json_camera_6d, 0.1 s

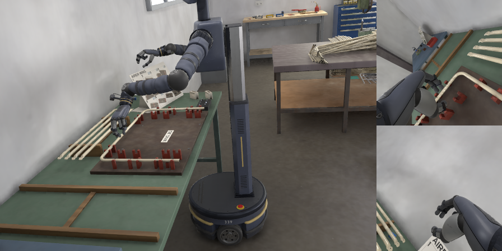R -309 -408 2217, -60 79 12, -75 -51 -41, 28, tips 15 25 124, 23 68 125, 6 68 125, -10 40 66, -22 39 59. L -327 39 1631, 16 97 20, 47 -25 85, 28, tips 15 -26 124, 24 -68 125, 6 -68 125, -10 -40 66, -22 -39 59. Base. Camera 1562, -11 -92 -37
{"right": {"position": [-0.309, -0.408, 2.217], "rotation": [0.265, 0.335, -0.904, -0.754, -0.513, -0.411], "gripper": 0.028, "thumb": [0.015, 0.025, 0.124], "index": [0.023, 0.068, 0.125], "middle": [0.006, 0.068, 0.125], "ring": [-0.010, 0.040, 0.066], "little": [-0.022, 0.039, 0.059]}, "left": {"position": [-0.327, 0.039, 1.631], "rotation": [-0.869, 0.039, 0.493, 0.469, -0.251, 0.847], "gripper": 0.028, "thumb": [0.015, -0.026, 0.124], "index": [0.024, -0.068, 0.125], "middle": [0.006, -0.068, 0.125], "ring": [-0.010, -0.040, 0.066], "little": [-0.022, -0.039, 0.059]}, "base": [0.000, 0.000, 0.000]}

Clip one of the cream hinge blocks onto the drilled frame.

{"right": {"position": [-0.309, -0.408, 2.218], "rotation": [0.265, 0.334, -0.905, -0.754, -0.513, -0.410], "gripper": 0.028, "thumb": [0.015, 0.025, 0.124], "index": [0.023, 0.068, 0.125], "middle": [0.006, 0.068, 0.125], "ring": [-0.010, 0.041, 0.065], "little": [-0.021, 0.039, 0.059]}, "left": {"position": [-0.328, 0.037, 1.632], "rotation": [-0.869, 0.039, 0.494, 0.470, -0.250, 0.847], "gripper": 0.028, "thumb": [0.015, -0.026, 0.124], "index": [0.024, -0.068, 0.125], "middle": [0.006, -0.067, 0.125], "ring": [-0.010, -0.040, 0.065], "little": [-0.021, -0.039, 0.058]}, "base": [0.001, 0.000, -0.113]}
